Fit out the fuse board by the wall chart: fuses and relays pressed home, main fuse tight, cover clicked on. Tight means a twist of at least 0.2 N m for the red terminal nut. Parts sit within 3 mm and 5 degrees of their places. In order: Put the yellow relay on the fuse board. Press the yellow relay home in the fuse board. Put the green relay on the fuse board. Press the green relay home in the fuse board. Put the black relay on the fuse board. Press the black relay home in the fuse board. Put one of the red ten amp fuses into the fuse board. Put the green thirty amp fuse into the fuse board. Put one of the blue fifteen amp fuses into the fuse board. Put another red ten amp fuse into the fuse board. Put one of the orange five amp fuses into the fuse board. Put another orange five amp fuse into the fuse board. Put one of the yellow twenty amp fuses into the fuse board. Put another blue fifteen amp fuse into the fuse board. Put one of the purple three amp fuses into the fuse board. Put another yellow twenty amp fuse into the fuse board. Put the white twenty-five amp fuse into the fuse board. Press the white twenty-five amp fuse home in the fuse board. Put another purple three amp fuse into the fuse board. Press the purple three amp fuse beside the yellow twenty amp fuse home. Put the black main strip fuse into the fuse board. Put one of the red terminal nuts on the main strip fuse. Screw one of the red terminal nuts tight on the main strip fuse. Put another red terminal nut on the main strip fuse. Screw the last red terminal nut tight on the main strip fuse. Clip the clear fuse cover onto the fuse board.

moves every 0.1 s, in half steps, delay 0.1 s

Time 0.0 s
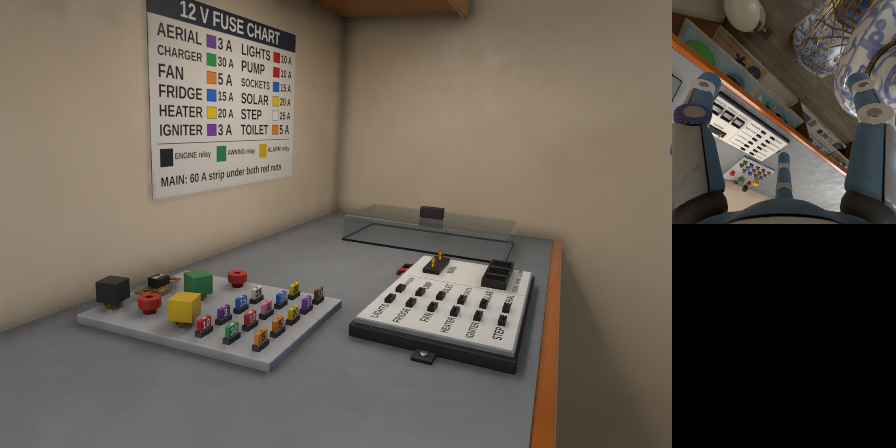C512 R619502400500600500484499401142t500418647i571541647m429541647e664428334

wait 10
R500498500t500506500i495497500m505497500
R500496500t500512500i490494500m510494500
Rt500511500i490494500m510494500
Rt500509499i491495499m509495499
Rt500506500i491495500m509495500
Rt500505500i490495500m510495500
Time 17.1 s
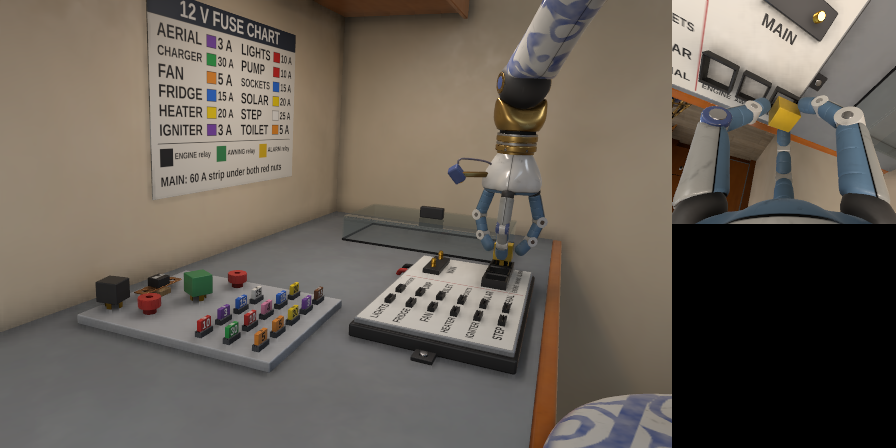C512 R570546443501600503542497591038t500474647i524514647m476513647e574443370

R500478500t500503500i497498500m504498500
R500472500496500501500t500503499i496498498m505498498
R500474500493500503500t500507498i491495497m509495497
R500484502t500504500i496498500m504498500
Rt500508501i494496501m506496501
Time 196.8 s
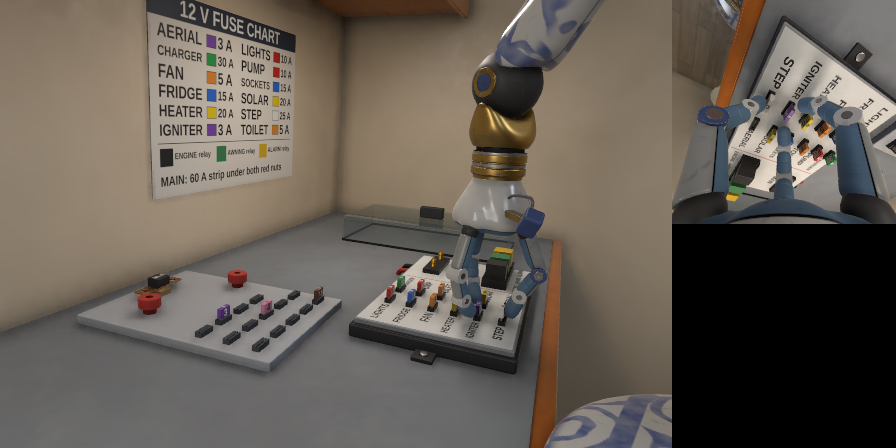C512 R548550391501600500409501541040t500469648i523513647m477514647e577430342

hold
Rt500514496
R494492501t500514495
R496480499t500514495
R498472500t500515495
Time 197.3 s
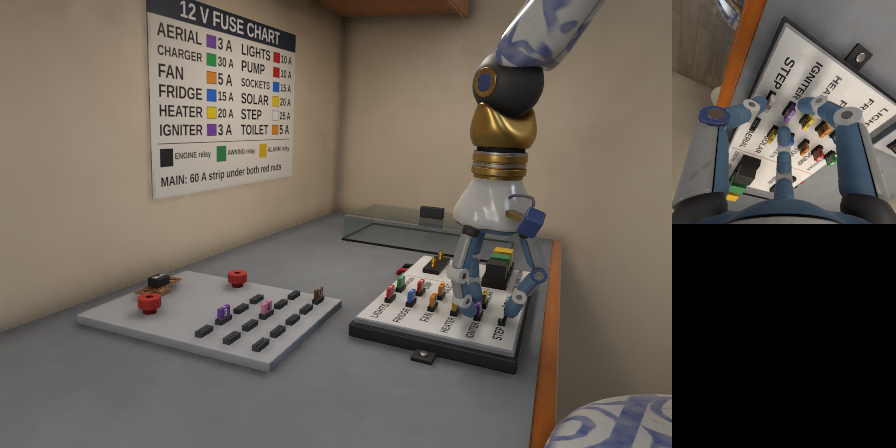C512 R548550391501600500409501541039t500470648i523513647m477514647e577430341

R500472500500498502500t500511496i498499500m501499500
R502484500500490500500t500497501i495497500m506496500
R504492501500484500500t500491503m509495500
R504498499500476500500t500492503i495497500m505497500
R504498499500468500500i495497500m505497500
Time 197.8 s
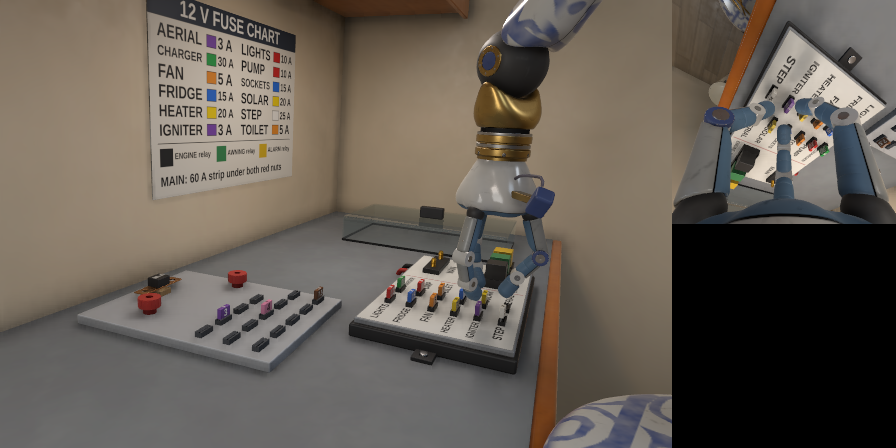C512 R549545391500600500406500535029t500477645i520511647m481511647e579428337

R504498499500464500500t500501500i497499499m503498499
R504500499500464500500t500514495i484491491m516491491
R504500499500464500500t500503500i498499500m501499500
R505500497500464500500t500502501
R505498497500464500500t500500503
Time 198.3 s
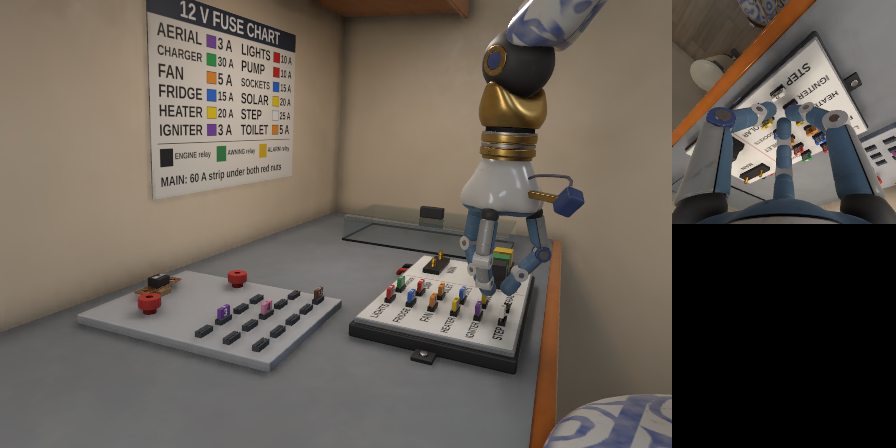C512 R550545390500600500400500504008t500482644i508505643m493504643e580428337

R502498498500464500500t500503501
R502500498500462500500t500502499i497498499m503499499
R504500499500462498500t500501500i501500500m499501500
R504498499500464498500t500502500m499501500
R504498499500464500500
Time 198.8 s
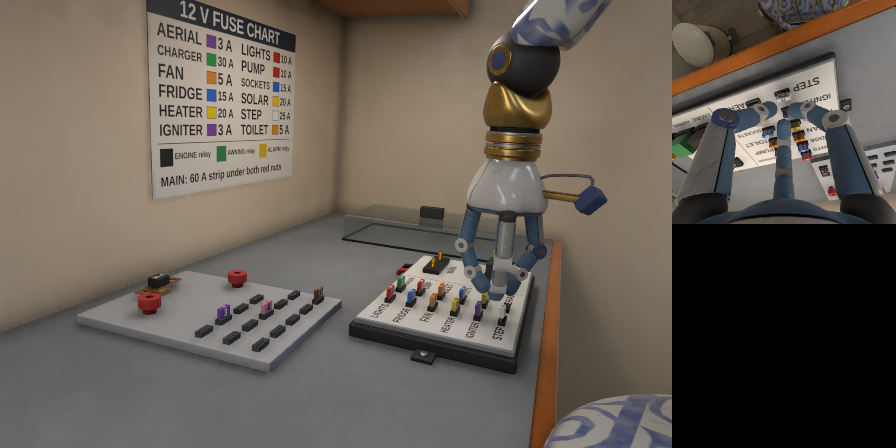C512 R551545390500600500405500469014t500482646i512507646m488507646e580428336

R504500499500464500500
R504500499500464500500
R504500499500464500500
R504498499500464500500
R505498497500464500500
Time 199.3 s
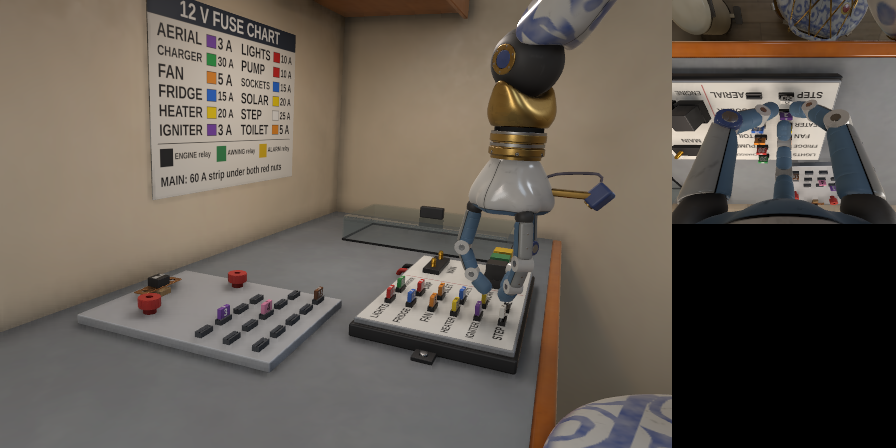C512 R552544390500600500421500439016t500484646i514508647m486508647e581428335

R505500497500464500500
R504500499500464500500
R502500498500464500500
R502500498500468500500
R502498498500474500500
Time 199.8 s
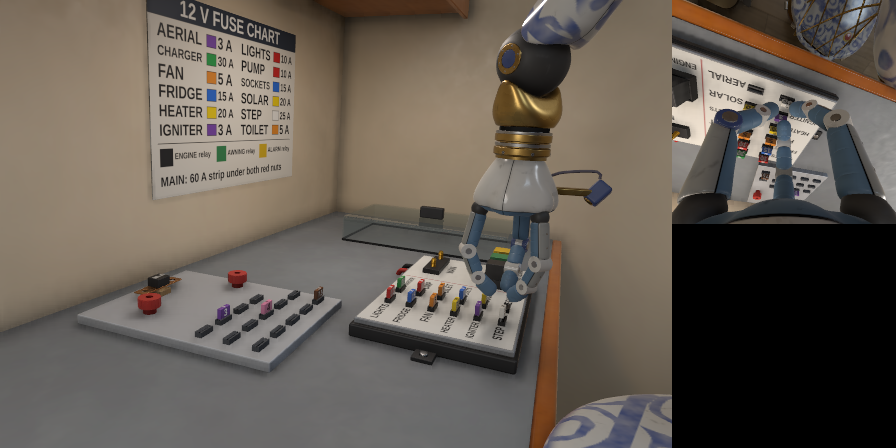C512 R553544389500600500446500416016t500484646i514508647m486508647e582428335

R502502500500482500500
R502506500500490500500
hold
R500502500
hold
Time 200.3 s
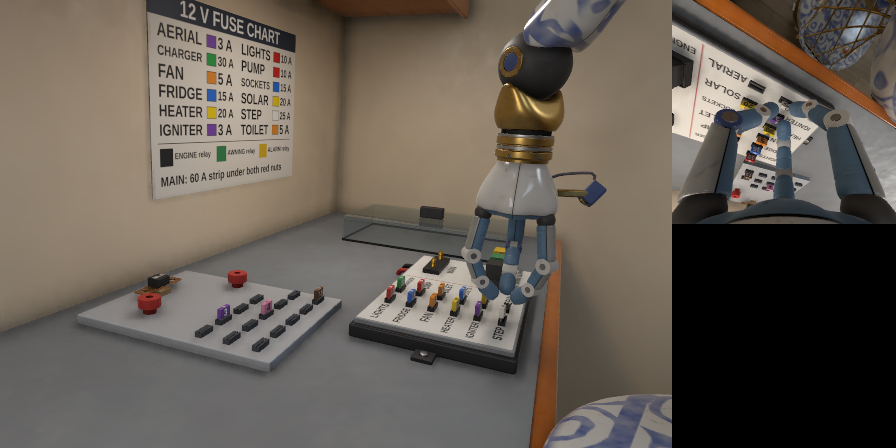C512 R554545389499600500459500409016t500484646i514508647m486508647e582428335

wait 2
R500502500
R500508500
R500512500
R500512500
R500510500
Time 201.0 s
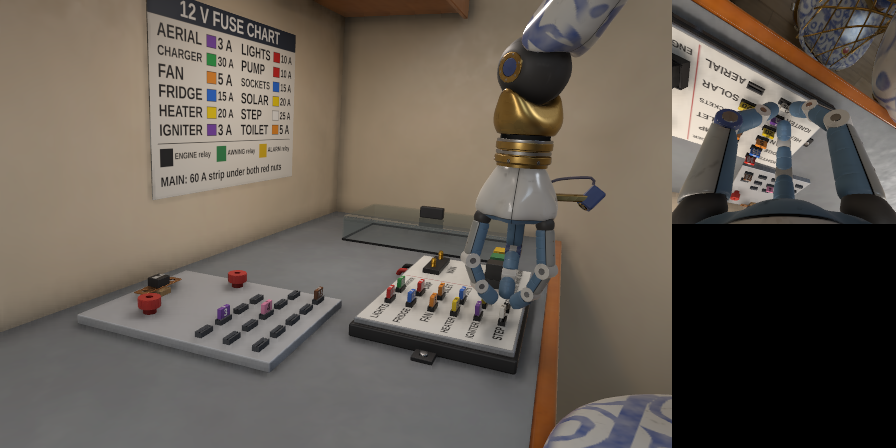C512 R553547389500600500459500409016t500484646i514508647m486508647e581428336

R500510498
R500512498
R500512500
R500510500
hold
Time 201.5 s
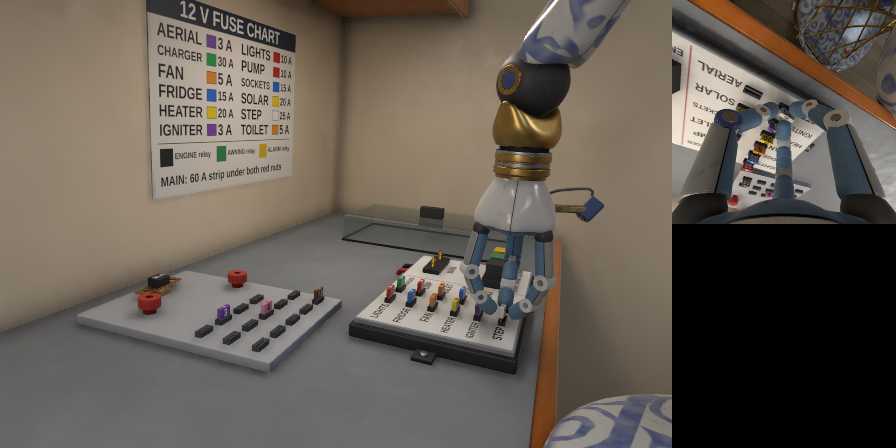C512 R554550389500600500459500409016t500484646i514508647m486508647e580429339

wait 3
Rt500502500i498499500m500499501
Rt500505500i496498500m503498501
Ri496498500
Rt500505500i495498500m504497500
Rt500499500i495498500m505497500
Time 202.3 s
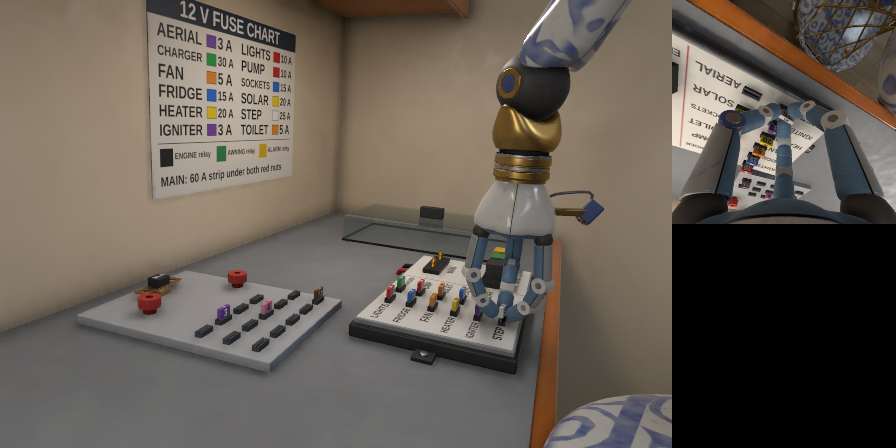C512 R554550389499600500459500409010t500488647i511506647m489507647e580429339

Rt500499500i495497500m505497500
Rt500507496i492495495m508495495
Rt500523487i475486479m526486479
Rt500534475i462479460m538479459
Rt500537471i460478453m541478452
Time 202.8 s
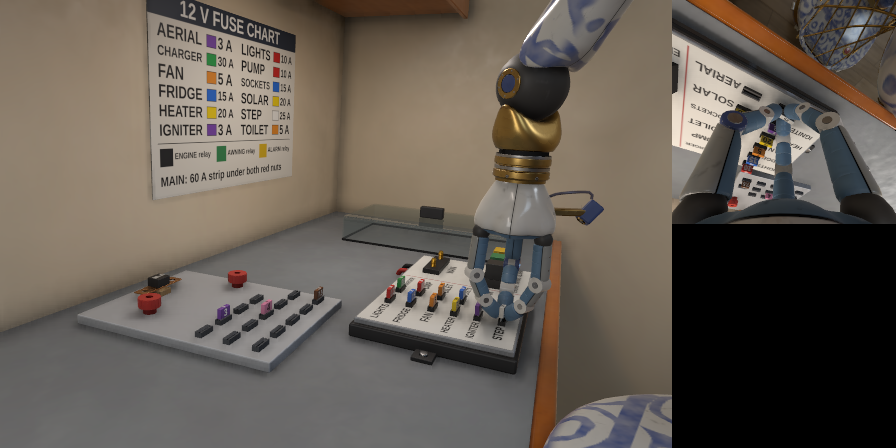C512 R554551389500600500459500409003t500489646i508504646m492503647e580429339

Rt500535471i461478454m540479453
Rt500534472i461479455m540480454
Ri461481457m540484458
Rm540485458
hold
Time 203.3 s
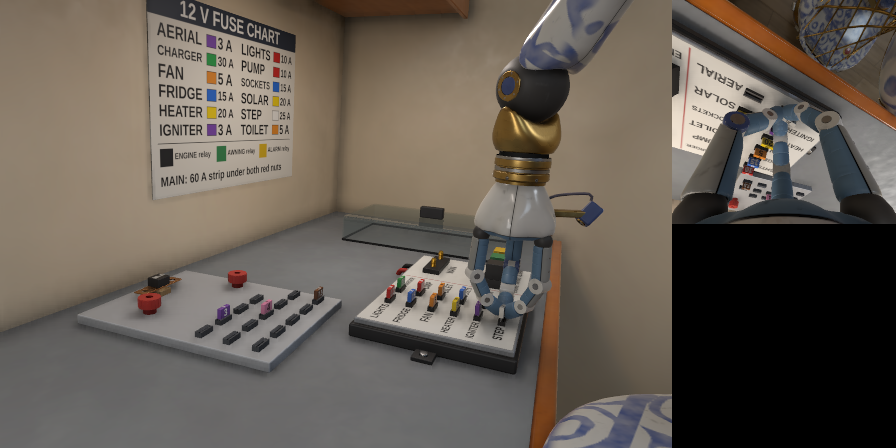C512 R554551389500600500459500409000t500493645i507501644m493498644e580429340

hold
hold
R497494495500500498500
Ri460481456m541486458
R497492493
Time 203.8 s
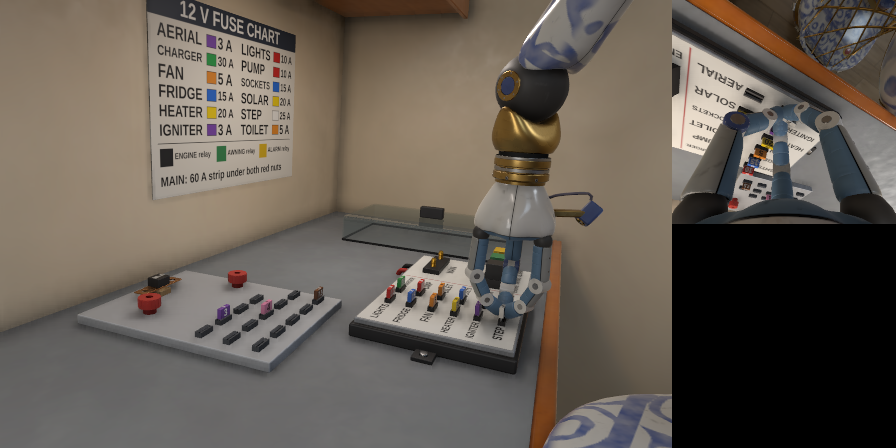C512 R554551389500600500459501409000t500493644i507501644m493499644e580429340

R497492493502500500500
R496492491
Ri460481455m541487457
R496490491502500498500i461480457m539483457
hold
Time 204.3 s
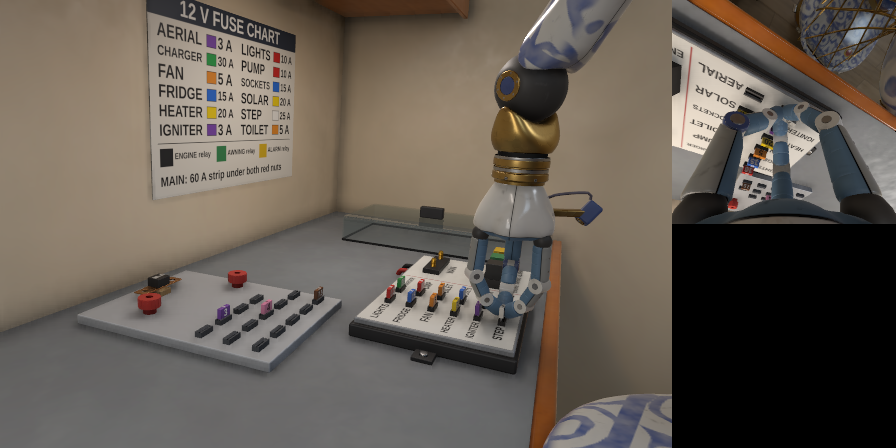C512 R554551389501600501459502409000t500493645i507501644m493499644e580429339

hold
R496488491
R496488489
R496488489502500500500
hold
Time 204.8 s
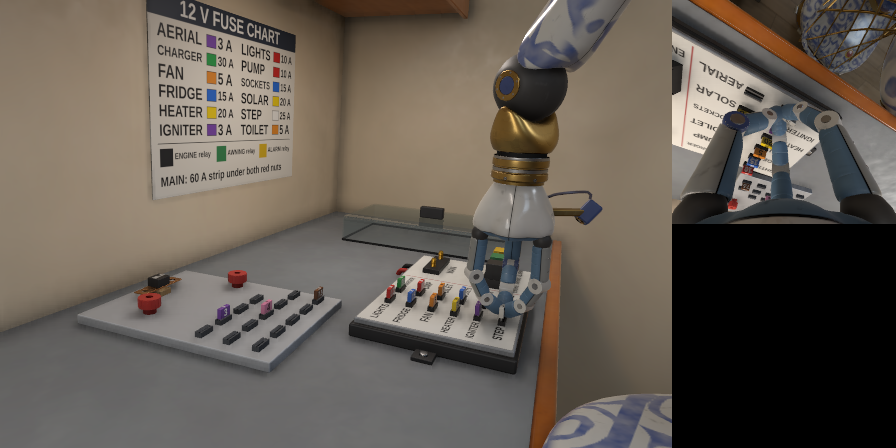C512 R554551389501600503459503409000t500492645i507500644m493497644e580429338

hold
hold
R496488489
R494488489502502498500
R495488487
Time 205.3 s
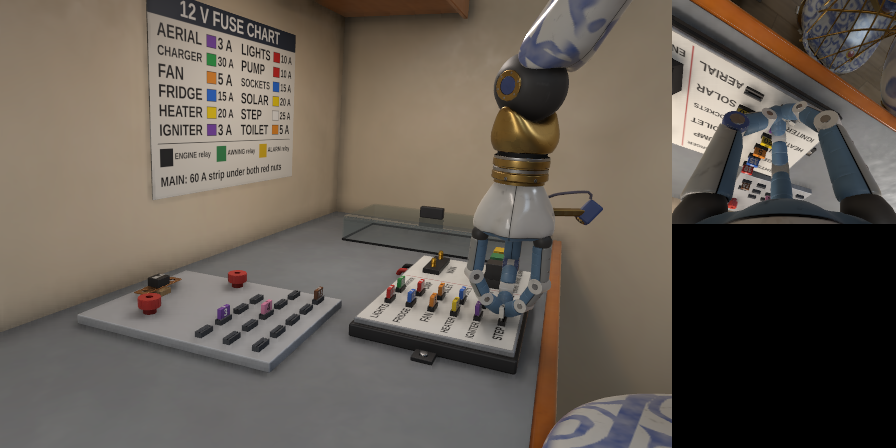C512 R554551389501600503459504409000t500492645i507499644m493496644e580429338

hold
R495486487
hold
R495486485502500498500
hold
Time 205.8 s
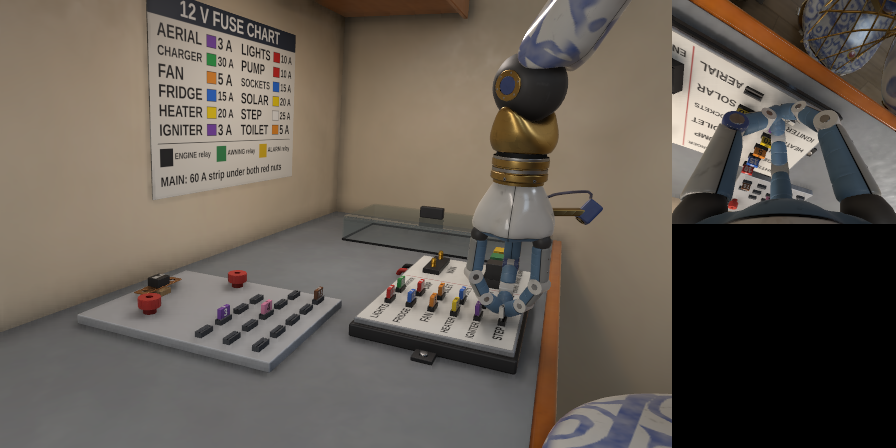C512 R554551389502600504459505409001t500491645i507498644m493495644e580428337

R493486484
hold
R488492487502500500500t500534472
R488496487i465485459
hold
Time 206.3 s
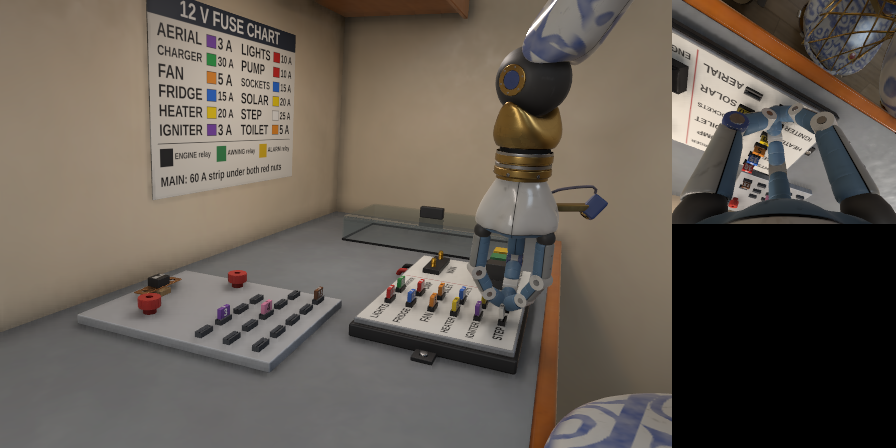C512 R554549388503600506458507409001t500492645i503497643m491491642e581428335

Rt500496502i504507504m505512504
Rt500511494i486496492m520503492
Rt500514492i486495490m521500489
R494500499t500508496i496500497m508502496
R497498503t500502498i502503500m499504500
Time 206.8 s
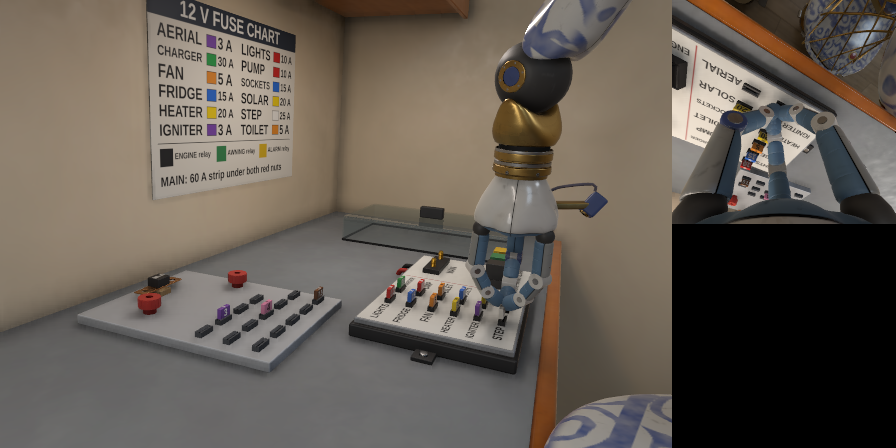C512 R554549387503600507458508409004t500488647i504498644m490491644e581428334

R499496506498498502500t500496499i507507502m495509502
R501492506496500501500t500495500i509508503m494510502
R501490504495500503500i509508502m497513502
R502488502493500503500i505505501m499510501
R502488502493500503500
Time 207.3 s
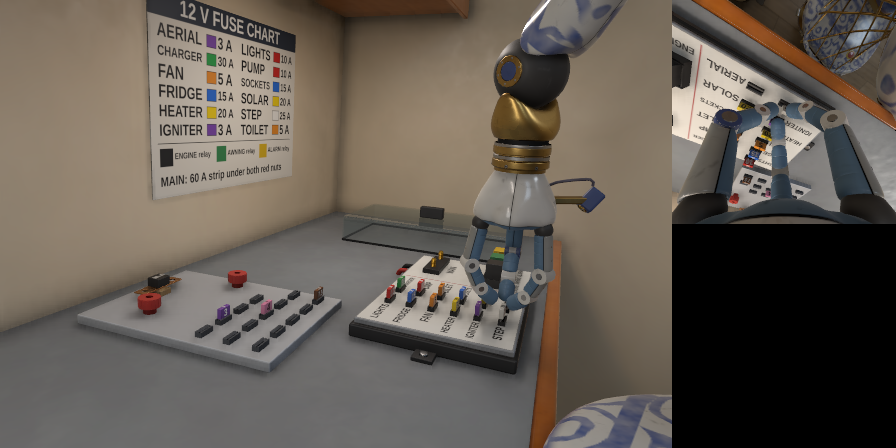C512 R553547388502600504459505409014t500484646i512506646m485501646e581428335

R501490504493500503500i501501501
hold
hold
hold
R500500500500504500500
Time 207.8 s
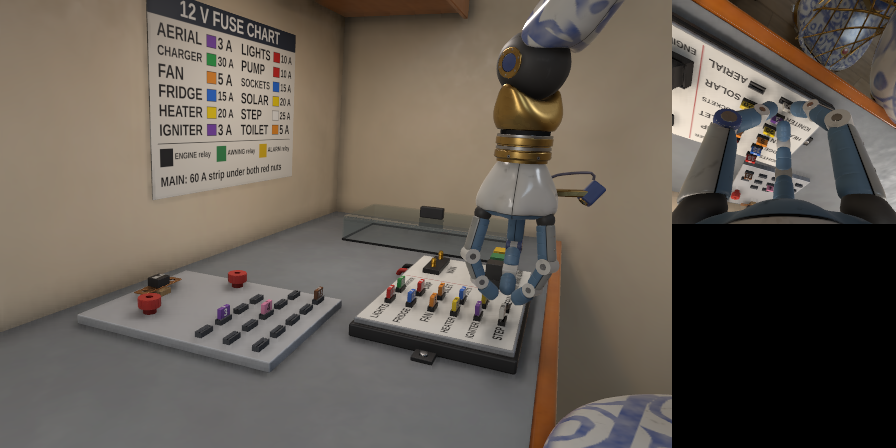C512 R554545389500600500459500409018t500483647i515509647m485508646e581428335

R500500500500512500500
R500500498500520500500
R498500498500528500500
R498498500500534500500
R498498500500536500500
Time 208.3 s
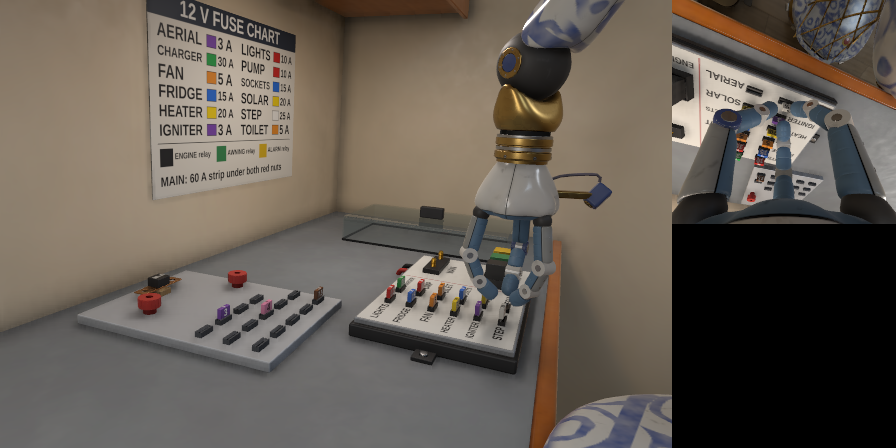C512 R553545389500600500444500417018t500483647i515509647m485508646e581428335

R500500500500536500500
R500500498500536500500
R498500498500536500500
R498500498500536500500
R498500500500538500500
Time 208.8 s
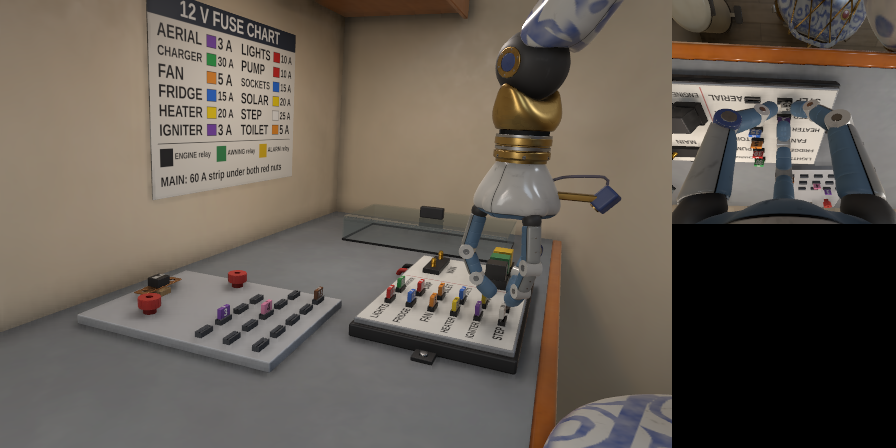C512 R553545388500600500419500441018t500483647i515509647m485508646e581428335

R498500500500538500500
R498500500500536500500
R498498498500536500500
R498498498500536500500
R500500498500536500500
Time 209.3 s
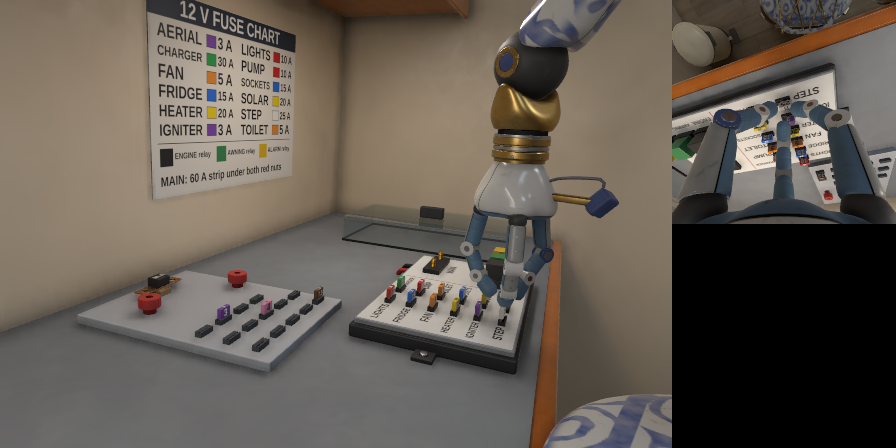C512 R553545388500600500404500472018t500483647i515509647m485508646e581428335

R500500500500536500500
R498500500500536500500
R498500500502536500500
R498500500502536500500
R498498498500536502500
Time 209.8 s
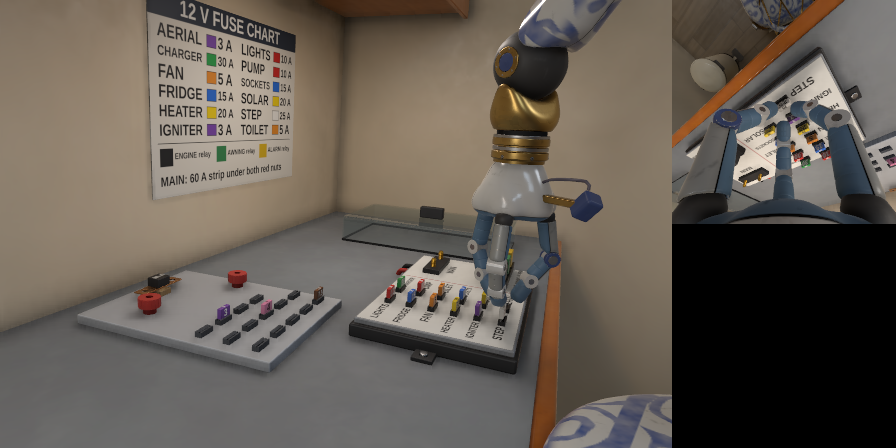C512 R552545388500600500400500506018t500483647i515509647m485508646e581428335

R498498498500536502500
R500500498500536500500
R500500500500532500500
R500500500500522500500
R500500500500514500500
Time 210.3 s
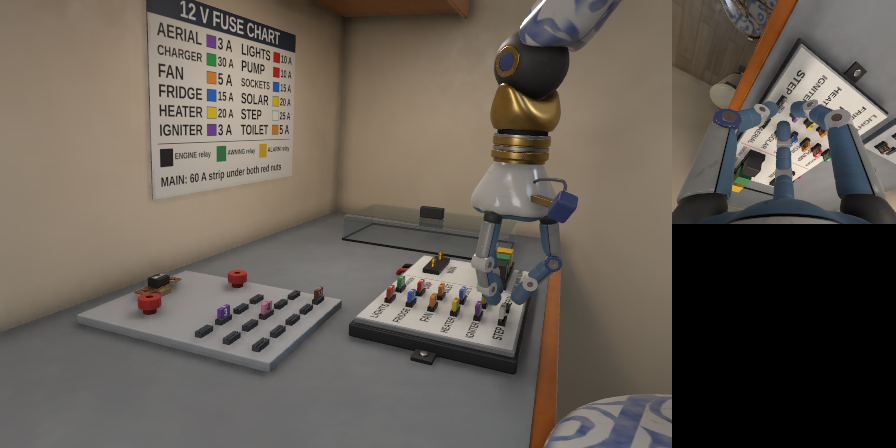C512 R552545388500600500407500537018t500483647i515509647m485508646e581428334

R500500500500508500500
hold
hold
Rt500502500i498499500m502500501
R500504500t500504498i495497497m504498498
R500508500t500502500i498499500m501500500
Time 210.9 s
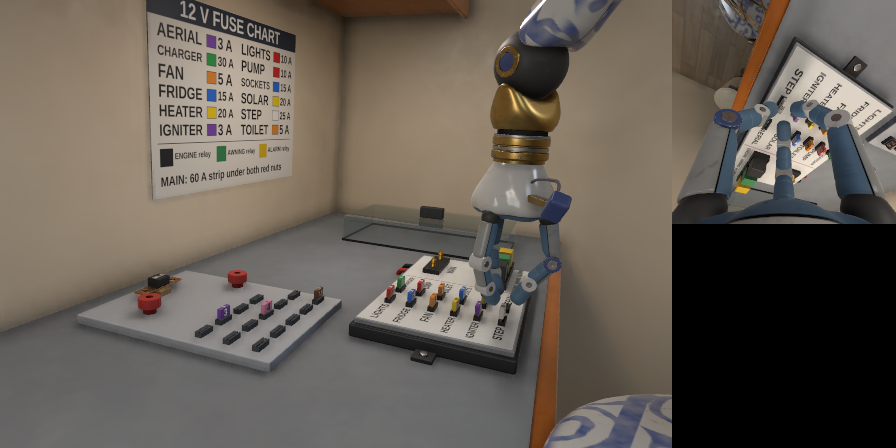C512 R552545388500600500409500541016t500484647i514508647m486508647e581428334

R498512500
R498512498t500499501
R500512498m500500501
R500510500
R500510502
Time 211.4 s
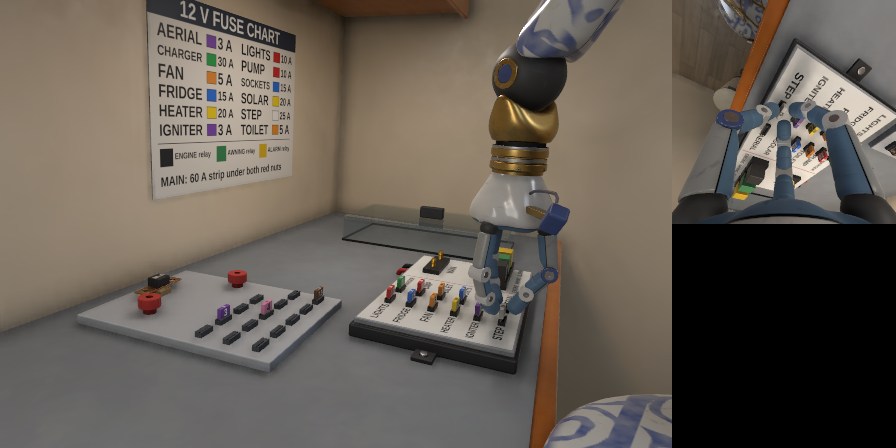C512 R552548387500600500409500541014t500485647i513508647m487508647e580428336

R500510500
R500510498
hold
hold
hold
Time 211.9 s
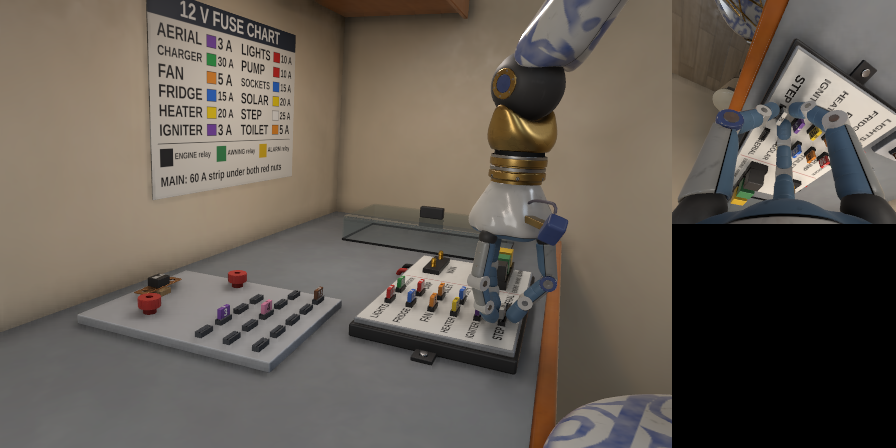C512 R552551387500600500409500541014t500485647i513508647m487507647e579429338

Rt500505500i495497500m505497500
hold
Rt500505500i495497500m505497500
Rt500506497i492495495m508495495
Rt500521486i475484479m524485480
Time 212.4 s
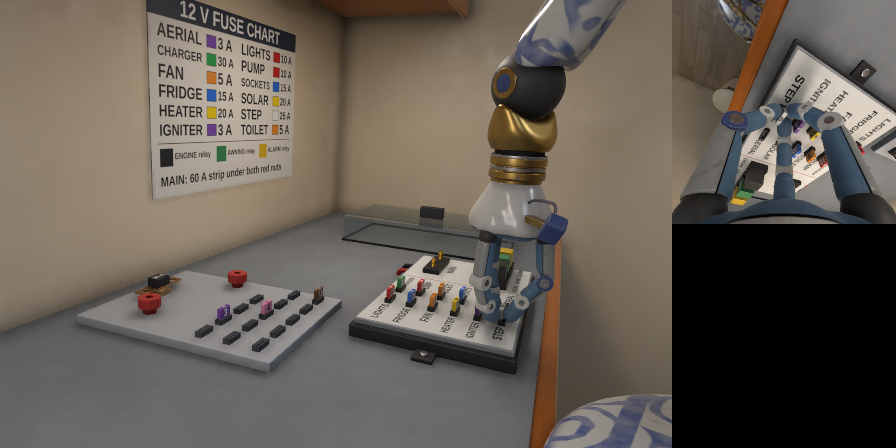C512 R552551387500600500409500541007t500488647i510506648m491506648e579429338

Rt500532474i463477460m536478461
Rt500534472i464476459m535477460
Rt500529479i469480469m531480469
Rt500524483i473481474m527482474
hold
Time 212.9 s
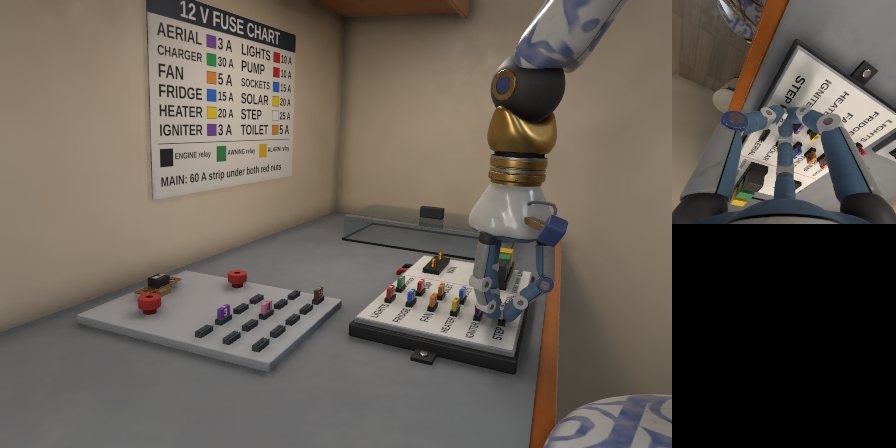C512 R552551387500600500409500541000t500491645i505506644m495505644e579429338

hold
hold
hold
hold
R500494502
